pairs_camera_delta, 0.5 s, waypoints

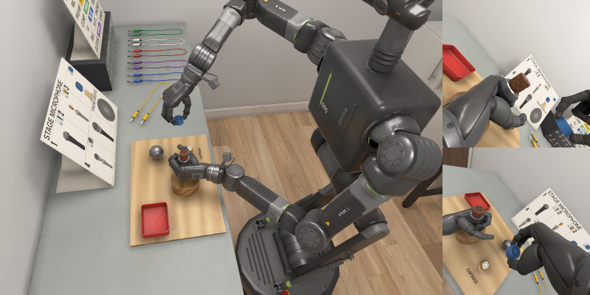R -146 -98 1089, -5 67 74, -84 38 -39, 26, tips 15 24 124, 24 65 126, 7 66 125, -9 40 59, -21 40 53. L -163 16 1079, -65 -63 43, 76 -46 47, 8, tips 15 -16 124, 17 -40 87, 5 -38 71, -10 -34 65, -20 -32 63. Base. Camera 951, 5 -67 -74

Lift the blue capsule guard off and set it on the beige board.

R: position x=-16 y=+34 z=+118 rotation rx=+0.1 ry=+0.0 rz=+0.0 grip=-15 thumb thumb_x=+2 thumb_y=+13 thumb_z=-3 index index_x=-1 index_y=-7 index_z=-2 middle middle_x=-1 middle_y=-6 middle_z=-3 ring ring_x=-1 ring_y=+1 ring_z=-1 little little_x=+0 little_y=+2 little_z=-2 | L: position x=+0 y=+0 z=+0 rotation rx=-0.1 ry=+0.1 rz=-0.1 grip=+1 thumb thumb_x=+0 thumb_y=+0 thumb_z=+0 index index_x=+0 index_y=+0 index_z=+0 middle middle_x=+0 middle_y=-3 middle_z=-6 ring ring_x=-1 ring_y=-3 ring_z=-6 little little_x=+2 little_y=+0 little_z=+0 | base forward=+0 left=+0 turn_left=+0.0
